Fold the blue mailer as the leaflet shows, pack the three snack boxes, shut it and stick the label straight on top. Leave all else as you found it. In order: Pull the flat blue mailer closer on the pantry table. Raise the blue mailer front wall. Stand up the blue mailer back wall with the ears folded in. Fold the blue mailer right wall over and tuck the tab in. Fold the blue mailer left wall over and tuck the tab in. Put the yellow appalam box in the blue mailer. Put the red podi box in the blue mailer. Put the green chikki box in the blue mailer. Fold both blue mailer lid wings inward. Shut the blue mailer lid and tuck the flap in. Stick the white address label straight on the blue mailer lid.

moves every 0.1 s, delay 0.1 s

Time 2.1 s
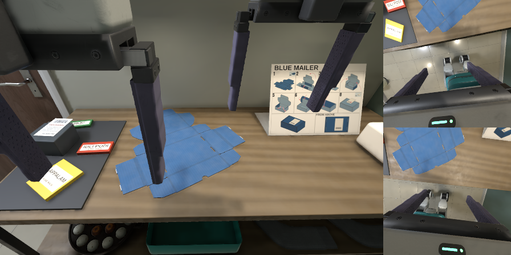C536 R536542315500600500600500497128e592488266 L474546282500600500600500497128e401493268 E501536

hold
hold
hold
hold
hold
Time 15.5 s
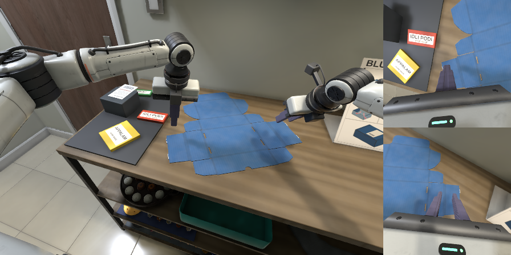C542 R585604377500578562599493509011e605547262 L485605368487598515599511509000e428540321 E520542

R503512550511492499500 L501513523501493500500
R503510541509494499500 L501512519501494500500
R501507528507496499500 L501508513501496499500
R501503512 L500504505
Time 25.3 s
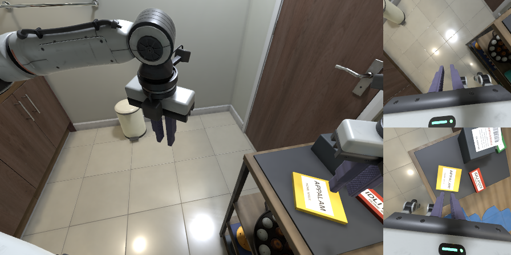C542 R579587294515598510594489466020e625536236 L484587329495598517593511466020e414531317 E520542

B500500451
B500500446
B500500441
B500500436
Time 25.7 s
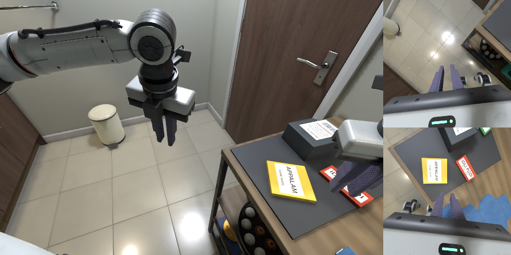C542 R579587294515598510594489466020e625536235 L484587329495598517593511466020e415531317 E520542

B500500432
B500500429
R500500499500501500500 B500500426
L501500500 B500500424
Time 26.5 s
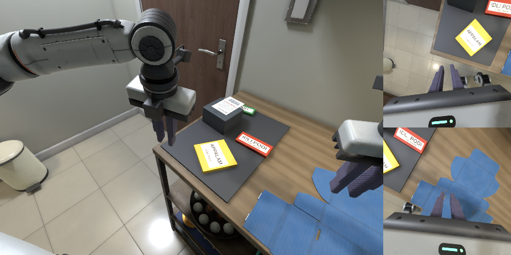C542 R579587294515598510593490465020e625536238 L484587329495598517593511466020e413531316 E520542

B500500417
B500500417
B500500418
B500500420
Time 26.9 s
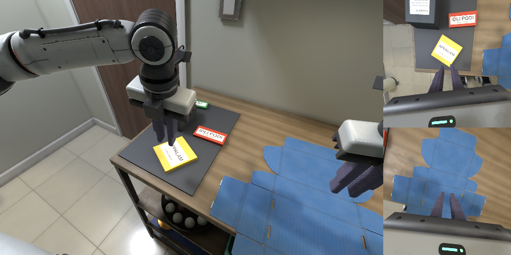C542 R579587294515598510593490465020e625536234 L484587329495598517593511466020e416531318 E520542

B500500422
B500500425
B500500427
B500500430
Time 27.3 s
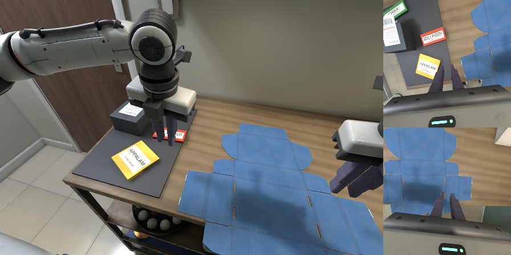C542 R579587294514598510593490465020e624536238 L484587329495598517593511466020e413531316 E520542

B500500434
B500500439
B500500443
L499500500 B500500448
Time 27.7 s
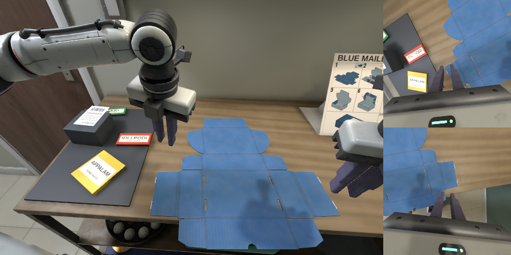C542 R579587294514598510593490465020e625536235 L484587329495598517593511466020e415531317 E520542

B500500453
L499500500500500500500 B500500458
R500500501 B500500464
B500500471
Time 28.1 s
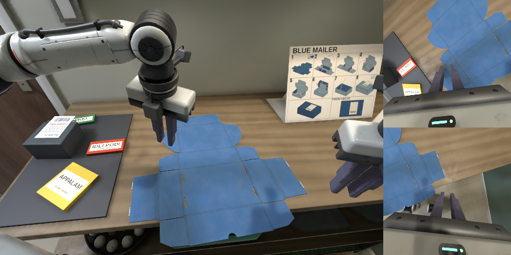C542 R579587294514598510593490465020e624536238 L484587329495598517593511466020e413531316 E520542

B500500477
R499500500 B500500483
R499500500500499500500 L499500500 B500500490
hold
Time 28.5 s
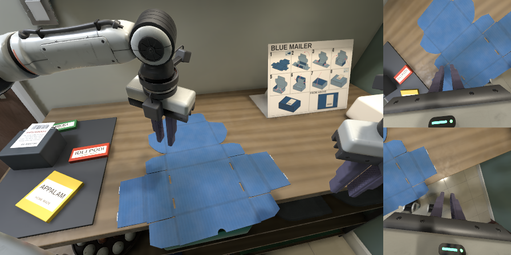C542 R579587294515598510593490466020e624536238 L484587329495598517593511466020e413531316 E520542

hold
hold
hold
R489501500503497507504 L501499504498503494504
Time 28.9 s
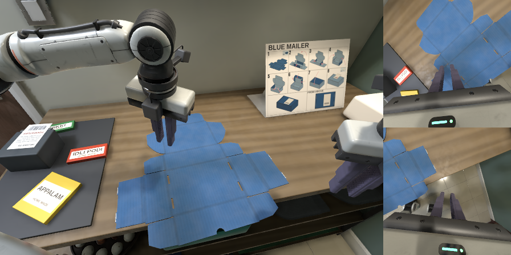C542 R579587294514598510594490466020e624536238 L484587329495598517593511466020e413531315 E520542

R476502499507495515506 L502499508495506487507
R466503497509493521500 L502498511494509482500
R460505497511492526508 L504496513493511478500
R459508496511493528500 L504495513492512476503
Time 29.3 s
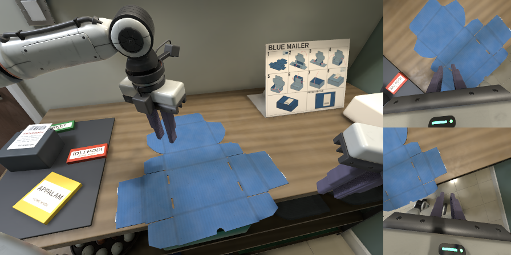C542 R570588293494598519596511473026e628540231 L484587332513599510590493458027e403535311 E520542

R460510495510493529500 L503495513492512476505
R461513494509494530500 L503494513492512477500
R464516493508495531500 L503493513492512477503
R467519492507495531500 L502493512493512476500
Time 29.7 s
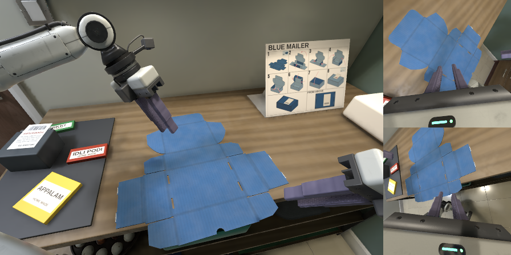C542 R552593291452582530583554487028e632550214 L486585338547588492572456446032e392542304 E520542

R470521491506496531503 L501493512493512476503
R475524490505497531500 L501492512492512476500
R480528490504498531500 L501492511492512477500e514514510
R485532490504498531500 L500491512493512477500e520515513
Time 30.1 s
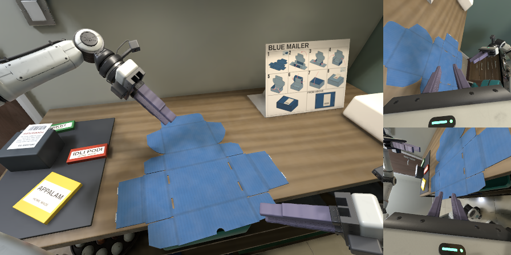C542 R539602287418548532550587498028e631560201 L486581344572563472540428443038e393549303 E520542

R488534489503498530503 L499491512493512477500e528517517
R493532490501500525500 L499493511493510480500
R497528491499501518500e476540493 L499494509495507485500
R499517493498500509500e484524494 L499496505498504492500
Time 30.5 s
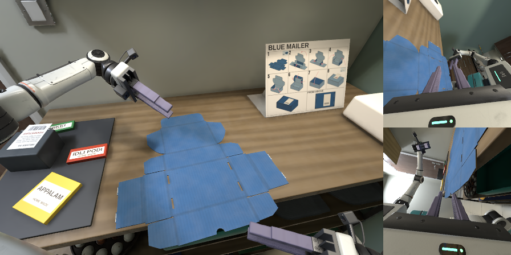C542 R534618282405504532505600501031e620585196 L486577349582529451500414449038e407557312 E520542

R499506497499500502500
hold
hold
hold
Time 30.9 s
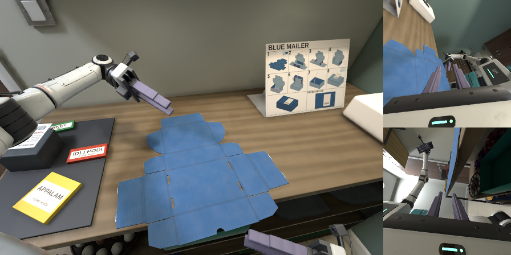C542 R534621281405500532500600500031e618587196 L486576350582525449495414450038e408557312 E520542

hold
R496500504500500500497
R492500509500500500493
R489501514e490514508
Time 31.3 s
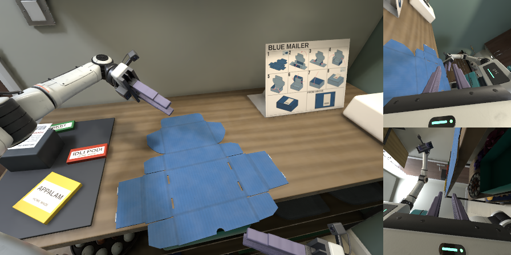C542 R532621282405500532500600500031e618587196 L486576350582525449496414450038e408557312 E520542

R486501516500500500490e486518509
R486501517e485518510
R486500517500500500497e486516511
R488500514e489511510
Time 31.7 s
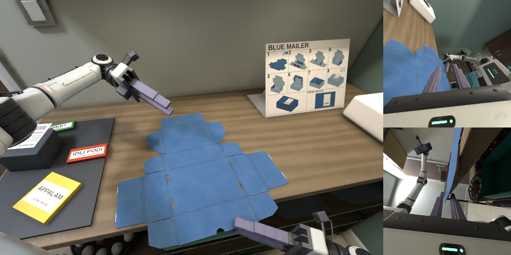C542 R527621290405500532500600500018e613594200 L486576350582525449496414450038e408557312 E520542

R492500512
R495500506
R498501502
hold
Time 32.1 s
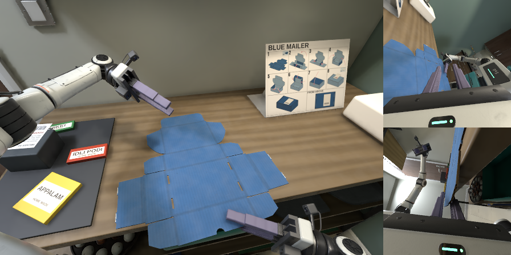C542 R523621294405500532500600500018e609598204 L486576350582525449496414450038e408557312 E520542

R500500500500500500482
hold
hold
hold
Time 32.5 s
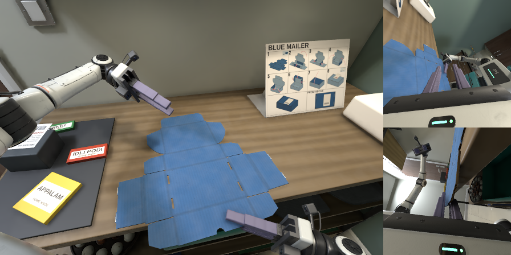C542 R523622294405500532500600500003e609598204 L486576350582525449496414450038e408557312 E520542

hold
hold
R501496500504500501500
R501492500509499503500
R501488500514499504500
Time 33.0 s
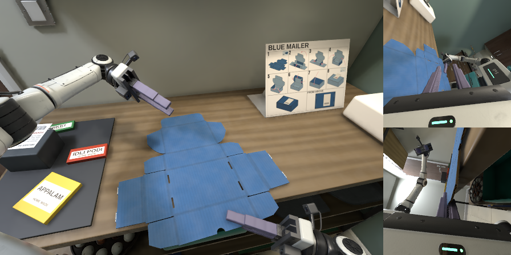C542 R524620294405498531499600504002e609598204 L486576350582525449496414450038e408557312 E520542

R503484501516501504500e485513494
R506484502515506504500e485513486
R510485503513511503500e486511479 L499501500
R518487505510514502500e486508473
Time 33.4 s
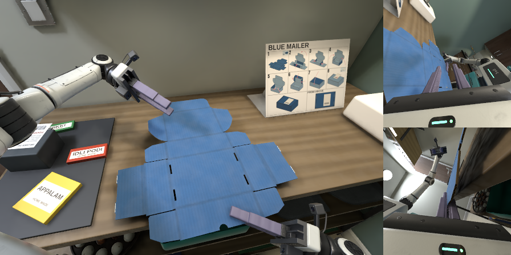C542 R526613295408485537496596528002e602603198 L486576350582525449496414450038e408557312 E520542

R524489505508515501500e484507472
R523491505509515501500e480509475
R518492505511513501500e480510482
R512492504514509500500
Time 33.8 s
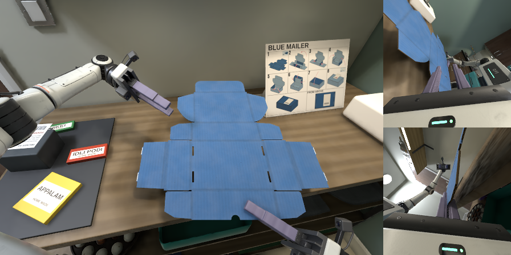C542 R535610297418479552502592540002e597606189 L485577350582525449496414450038e408557312 E520542

R507493504516504499500 L501500500
R503496503515501499500
R501497502512500499500 L500501500
hold
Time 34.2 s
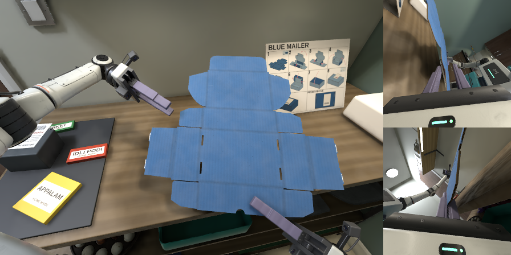C542 R538607298420467551506580560002e589611191 L486577350582525449496414450038e408557312 E520542

R500499500502500500500
hold
hold
L508500498
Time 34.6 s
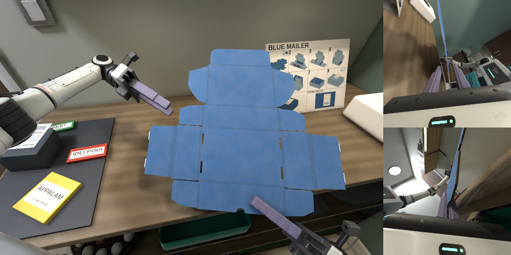C542 R538607298420467550506579561002e589611191 L486577350582525449496414450038e408558312 E520542

L517499496
L527499494
R500500500 L535500494501500500497
L540501494
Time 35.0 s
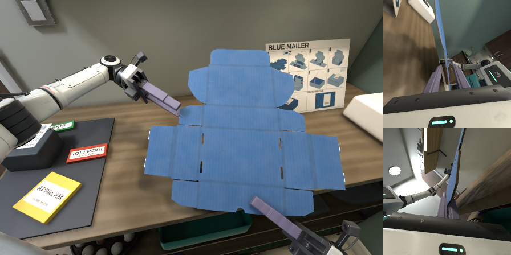C542 R538607298420467550506579561002e589611191 L495577348582525449495414450038e410558313 E520542

L542501495
L538501495e519512504
L532502495500499500485e517513503
L524502496
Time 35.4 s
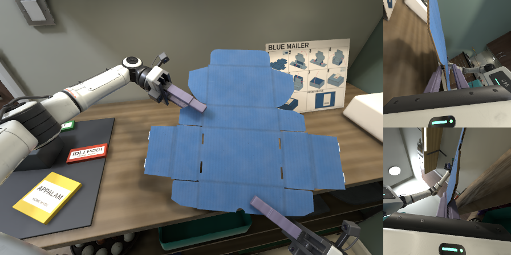C542 R538607298420467550506579561002e589611191 L512577346582526449495414449025e417562315 E520542

L517500497
L509501498
hold
hold
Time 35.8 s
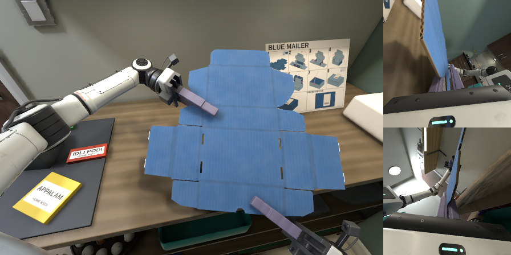C542 R538607298420467550506579561002e589611191 L518578344582526450496414449020e421564316 E520542

L499500500500500500480
hold
hold
hold
hold
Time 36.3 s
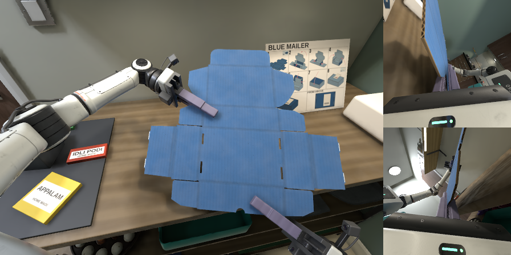C542 R538607298420467550506579561002e589611191 L518578344582526450496414449002e421564316 E520542

hold
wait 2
R500501499493500501500 L501506502504500499500
R500501497485500501500 L501514504509501499500
R499501497478501502500 L502519505513501499500
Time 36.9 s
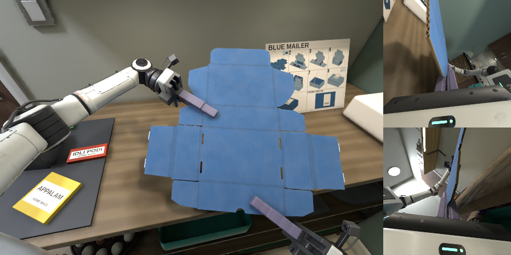C542 R538607298420469552505582558002e590610190 L518579345583527450495415447002e421564316 E520542

R499502498474501503500e527479480 L503523506516502499500
R499501499472502503500 L505524506517503499500
R499501500472503504500 L506525506517503499500
R499500502472503504500 L506522505515503499500
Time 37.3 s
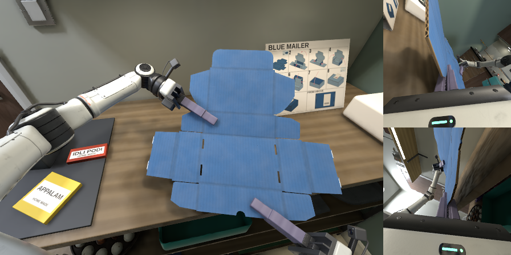C542 R538608297423488563503597523002e600601182 L519588348582534454491428431002e423566316 E520542

R499499503471503505500 L506518505514504499500
R499498504472504505500 L507513504512504498500
R499498505473504505500 L507510503511504498500
R500497505477503504500e532458530 L507507503508504498500
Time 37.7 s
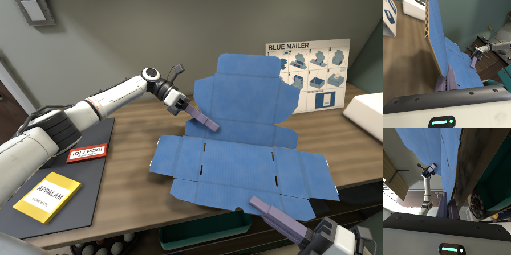C542 R537608297427510568496598481002e616586184 L522596350580542457485444419002e427567316 E520542

R501498505482502503500e523465527 L506505502506503498500
R500499504484501503500e518468526 L505504501505502499500
R500499504484501503500e515469526 L504504501505502499500
R500499505483501503500e512471525 L505504501504503499500
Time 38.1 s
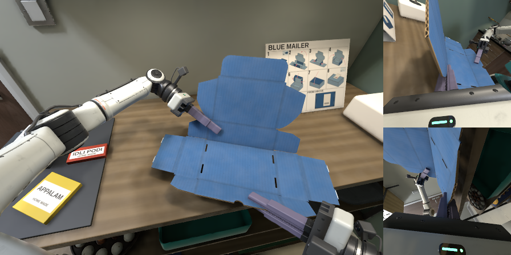C542 R537606299429525566488588454002e627571196 L524599351579544457480452414002e430568317 E520542

R500500505481502504500e508477522 L505504501504503499500
R500500506480502504500 L505504501505503498500
R501500508477502506500 L505506502505503498500
R501501509474503507500 L506506502505504498500
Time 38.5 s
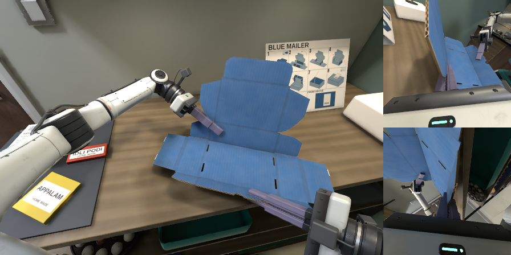C542 R537605301430537560481572433002e631560204 L526601352578546457476458412002e433568317 E520542

R501501510472504508500 L506506502505504498500
R501502510471503509500 L505506501505503498500
R502503511472502509500 L504506501504502499500
R502504511472502509500 L504506501503502499500
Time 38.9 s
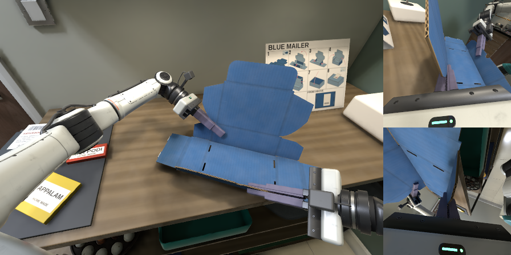C542 R538605305427551545470536412002e630559214 L528604352577547456470465411002e438568317 E520542

R502504510472502509500 L504506501503502499500
R502503510473502510500e491501530 L503506500503502499500
R502504510473501510500 L502505500
R502505509473501510500 L501504500501501500500
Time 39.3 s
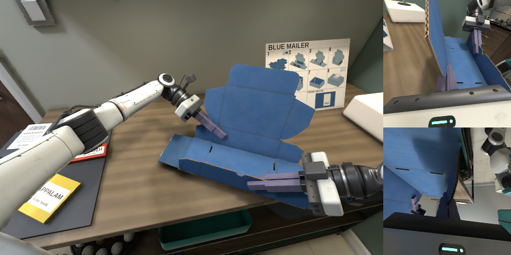C542 R539607309420554525466492406002e627560226 L529607353576548456467470411002e441568317 E520542

R502507509472501510500 L501504500501501500500
R502507508474501510500 L501503500501501499500
R500506505487501505500 L501505499503501498500
R499505500503501499500 L500507498506501498500
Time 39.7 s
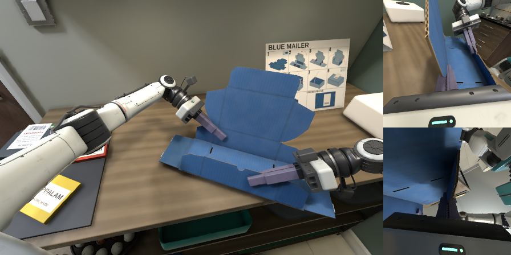C542 R540610313412546503470448420002e620565239 L530609353576548456466472410002e442569317 E520542

R498503495516500494500 L500507497508500497500e482505497
R497502494524500491500 L500505497508500497500
R496502493527500490500 L499504497508500497500
R497502493527500489500 L500503497508500497500
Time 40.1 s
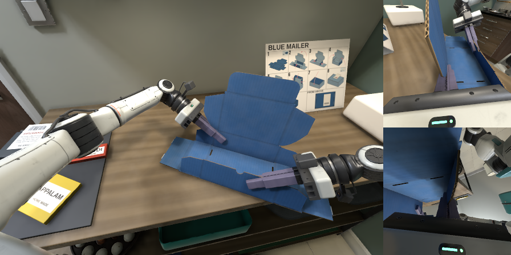C542 R539612311417553518465475410002e625563229 L530612352578549461464483408002e435571316 E520542

R497502493527500489500 L500502497507500497500
R497502493526499490500e508494477 L499502497506500498500
R498502494522499492500 L500502498505500498500
R499502496517499493527 L500502499504500499500
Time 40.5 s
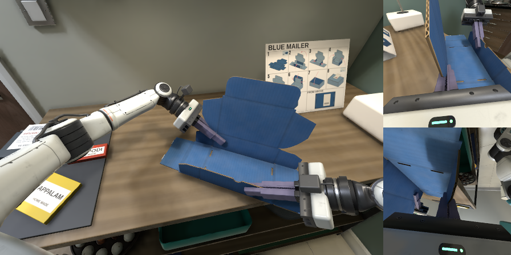C542 R538613308425554538464514408002e629562220 L529612351579550465464493407002e431573315 E520542

R499501498510500496500
L500501499
hold
R500501500
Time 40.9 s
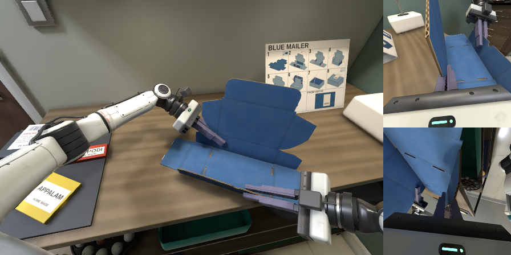C542 R538613306428552547465532412022e630561216 L529613351580550466464496407002e430573314 E520542

hold
hold
L500501501501500500500
R500500499501500500521
R503498496505500498500
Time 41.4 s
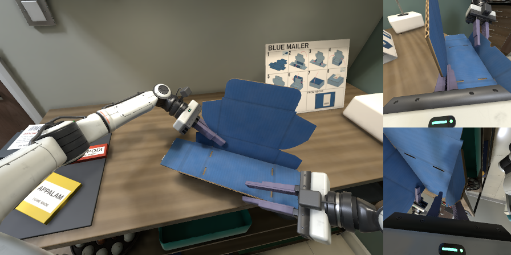C542 R537613306428552546465531412029e630561216 L529613351580550467464496407002e429573314 E520542

R508494492510500496528
R516491487513500495500
R523492484513500495509
R530496487504499498500
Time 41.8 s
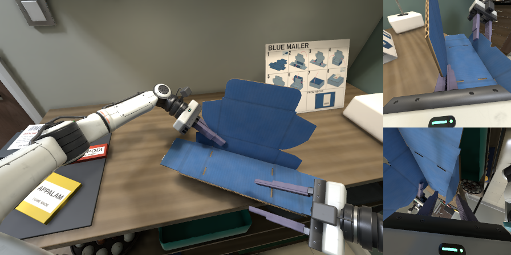C542 R544610301432548556468549419062e631558204 L529613351580550467464496407002e430573314 E520542

R534501492494499502500
R534505496486500506500
R531507498481500508500
R527507499479500509500
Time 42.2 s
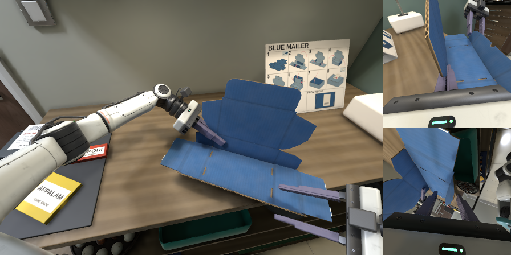C542 R559612298428552546466531411062e632556199 L529613351580550467464496407002e429573314 E520542

R523507499479500508503
R518506500483500506500
R512506500487500505500
R506503500492500503500 L500501500
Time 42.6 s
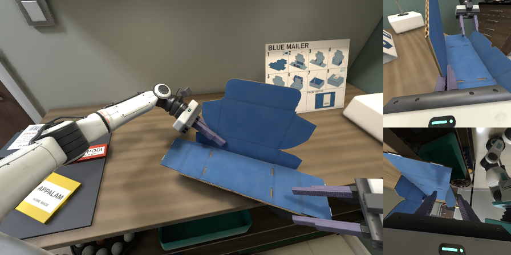C542 R567614298423554533464505407065e632558203 L529613351580550467464496407002e429573314 E520542

R502501500
hold
R500501500
hold
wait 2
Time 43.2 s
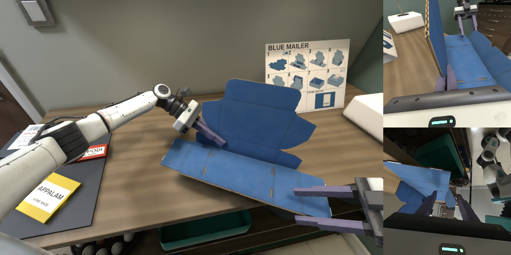C542 R568615298422554531464500407065e631558205 L529613351580550467464496407002e429573314 E520542

R503495516500500502500
R504491531501500503500 L500500499
R496492535501500502500e496504529
R485493531
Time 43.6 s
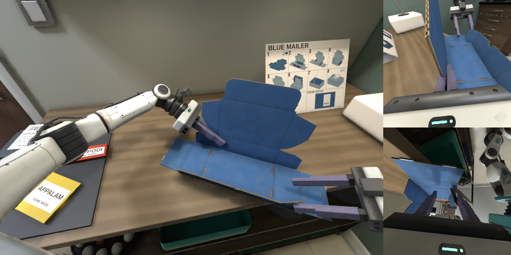C542 R568612308420552531464500407065e630560214 L529612351580550467464496407002e429573314 E520542

R476495524
R470497518499501498500
R467499514
R471500512500501498506
